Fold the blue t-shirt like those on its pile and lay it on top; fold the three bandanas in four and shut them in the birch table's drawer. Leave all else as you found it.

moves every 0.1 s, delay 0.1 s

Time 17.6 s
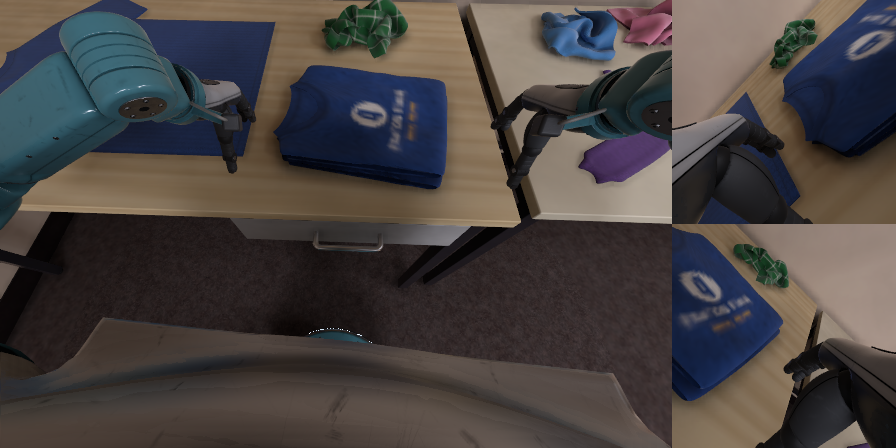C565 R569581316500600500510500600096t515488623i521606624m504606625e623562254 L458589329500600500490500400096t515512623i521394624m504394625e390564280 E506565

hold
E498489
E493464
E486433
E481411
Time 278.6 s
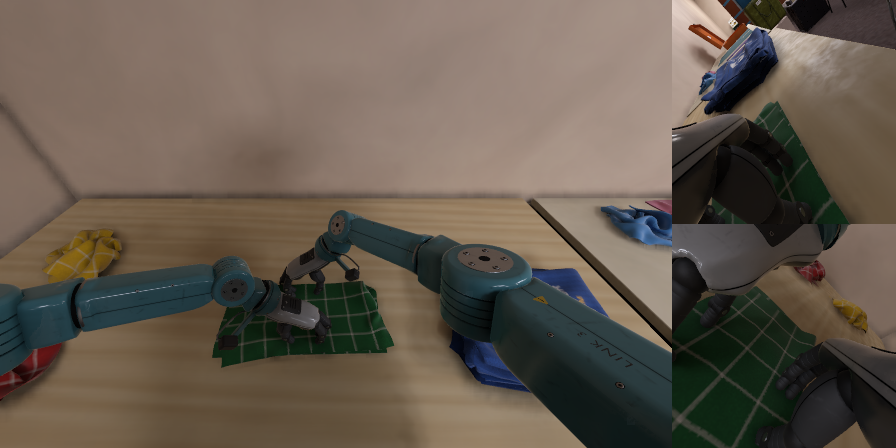C540 R481639343498600500400498493044t515517624i521576625m504576625e546569294 L484639313502600501400502493044t514483625i521424625m504424625e399571281 E500540

hold
Rt501502500i500498500m500498500 Lt501498500i500502500m500502500
Rt501505500i500497500 Lt501494500i500503500
Rt501512499i500493499m500496499 Lt501489498i500506499m500503499
Rt501516498i500491499m500495499 Lt501485498i499508499m500504499
Rt501517497i500490499m500494499 Lt501485497i499508498m500505499
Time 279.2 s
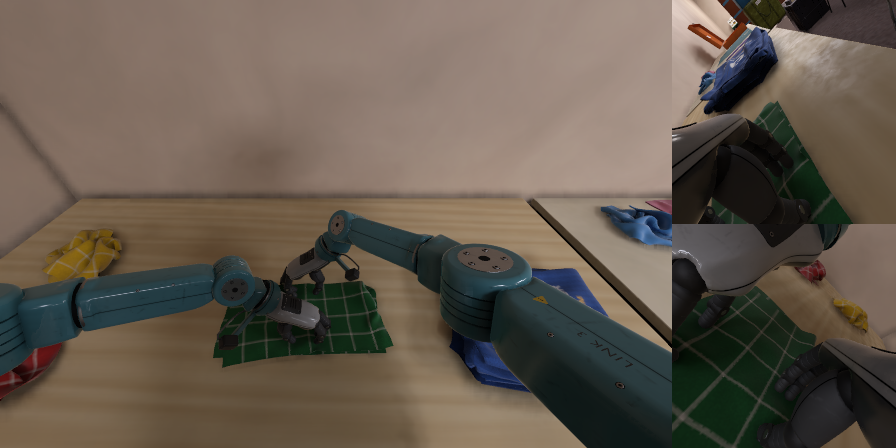C540 R481639343498600500400498493030t515526624i521570625m504572625e546569294 L484639313502600501400502493031t515475623i521430625m504427625e399571281 E500540

Rt501513497i500492499m500494499 Lt501488498i500508499m500505500
Rt501505499i500496499 Lt501494499i500505500m500504500
Rt500500501i500499500m500497500 Lt500500501i500501500
Rt499497502 Lt500503501
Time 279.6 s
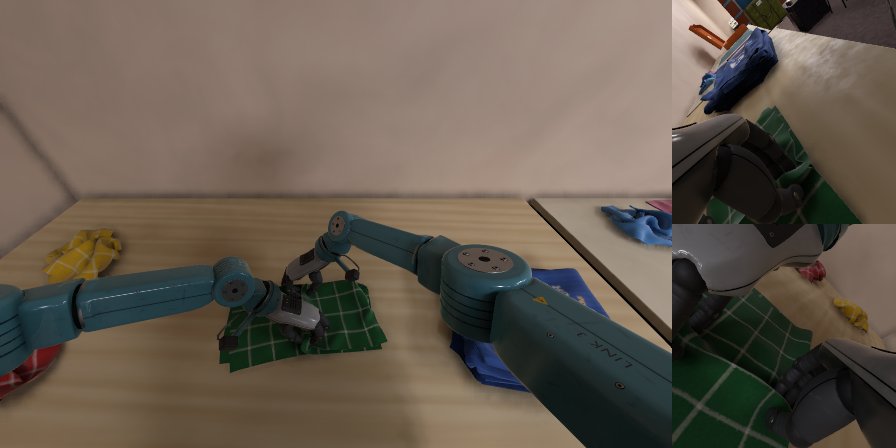C540 R481639343498600500400498493014t516536622i521563624m504566624e546569294 L484639313502600501400502493016t516465622i521436624m504432624e399572281 E500540

Rt499495502i500502501m500500501 L499501500t500505501i500499500
Rt499491502i500503501 Lt499507502i500498502m500501501
Rt499490502i500503501m500501501 Lt499503501i500497501m500499500
Rt499490502i500503501 Lt500497500i501500500m500501500
Rt499492502 Lt500494499i500502499m500502499
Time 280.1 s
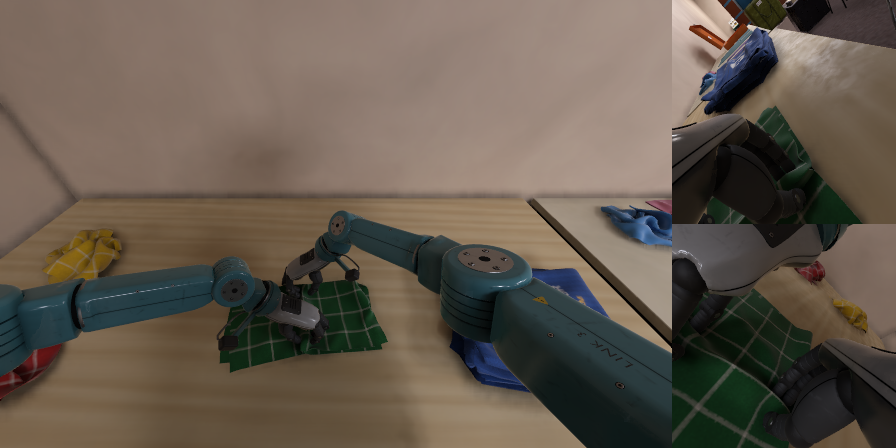C540 R481639343498600500400498493021t515530623i521566625m504567625e546569294 L484639313502600501400502493020t515469623i521435625m504432625e399572281 E500540

Rt500498501i500499500m500498500 Lt500494499
Rt500503500m500499500 Lt501490497i500506499m500504499
Rt501510498i500493499m500497499 Lt501489496i500507498m500504499
Rt502516495i499490497m500495498 Lt501492498i500506499
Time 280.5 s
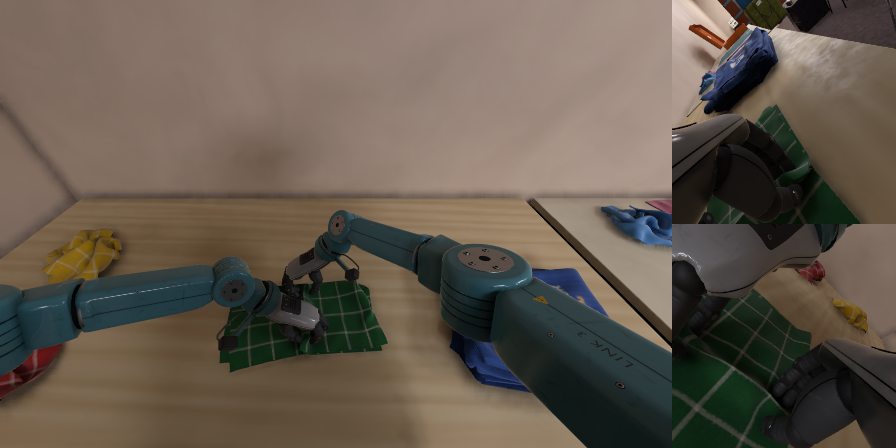C540 R481639343498600500400498493019t515531624i521564625m504566625e546569294 L484639313502600501400502493007t516460621i521438624m504436624e399572281 E500540

Rt502517495i499490497m500494498 Lt501493498i500506499m500503500
Rt501515494i499490496m500494498 Lt501490496i499509497m500504499
Rt501510496i500493498 Lt501490496i499509497
Rt501513495i500490497m500495499 Lt502486494i499512496m501505498
